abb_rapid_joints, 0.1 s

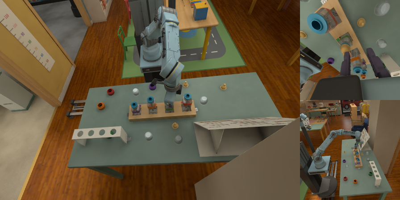R joints -26 44 -32 64 -4 92 -104, 670 114 193, 1 1 -100, 95 -30 1, 38. Torso joints 497. Base. Camera 1086 75 806, -56 -10 -82, 2 99 -13
MoveAbsJ [-26.3,43.8,-32.4,64.2,-4.4,91.9,-103.6], vmax, fine, tool0;
g_MoveTo 37.6;
Set_torso [496.9];
Set_base [0.0,0.0,0.0];

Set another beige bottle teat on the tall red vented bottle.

MoveAbsJ [-23.4,49.2,-29.2,59.8,-3.4,89.6,-107.6], vmax, fine, tool0;
Set_base [0.0,-0.1,0.0];
